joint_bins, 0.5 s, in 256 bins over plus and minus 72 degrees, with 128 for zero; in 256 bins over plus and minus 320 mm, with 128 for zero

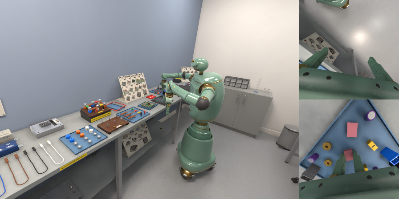R joints 66 84 -59 92 117 -101 11, 448 -541 20, 1 0 -100, -46 89 0, 21. L joints 101 72 -78 121 136 -122 92, 433 331 123, 1 0 -100, -1 100 0, 110. Torso joints 226. Base. Camera 535 1407 627, 4 -93 -37, -100 -7 7

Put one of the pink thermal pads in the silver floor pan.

140 129 136 136 144 100 146 1 128 128 128 128 128 128 128 255 128 128 128 128
